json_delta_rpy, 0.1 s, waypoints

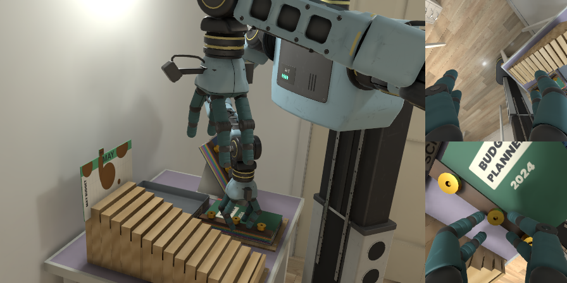R 167 -135 60, 1 0 -100, -100 10 -1, 33, tips 19 -24 131, 19 25 131, -19 24 131, -19 -24 131. L 415 218 443, 0 0 -100, 0 -100 0, 112, tips 19 66 131, 19 -66 131, -19 -66 131, -19 66 131. Base. Camera 681 778 663, -39 -86 -33, -92 40 6

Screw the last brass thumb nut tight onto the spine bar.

{"right": {"position": {"x": -9.7, "y": -2.3, "z": 0.0}, "rotation": {"roll": 0.0, "pitch": 0.1, "yaw": 35.0}, "thumb": {"thumb_x": 0.0, "thumb_y": -0.6, "thumb_z": 0.0}, "index": {"index_x": 0.0, "index_y": 0.5, "index_z": -0.1}, "middle": {"middle_x": 0.0, "middle_y": 0.3, "middle_z": 0.1}, "ring": {"ring_x": 0.0, "ring_y": -0.3, "ring_z": 0.1}}, "left": {"position": {"x": -0.4, "y": 0.4, "z": -0.2}}, "base": {"forward": 0.1, "left": -0.2, "turn_left": 0.0}}
